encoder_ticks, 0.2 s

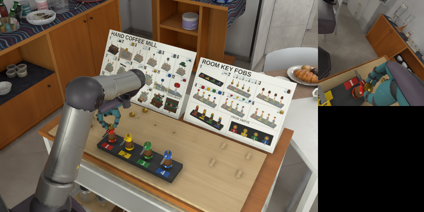R joints -1 31 21 86 23 82 -120, 441 203 946, 0 -1 -100, -70 72 -1, 17, tips 15 30 124, 24 62 125, 6 63 125, -10 40 59, -21 40 53. Torso joints 584. Base. Camera -104 -610 1783, 56 55 -61, 69 -72 -1
2036,2398,2286,3026,2308,2977,681,17,15,30,124,24,62,125,6,63,125,-10,40,59,-21,40,53,584,0,0,2048

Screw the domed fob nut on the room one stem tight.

2051,2281,2230,3187,2459,2744,884,3,18,51,117,22,52,122,6,52,121,-10,42,57,-21,41,51,585,0,0,2048
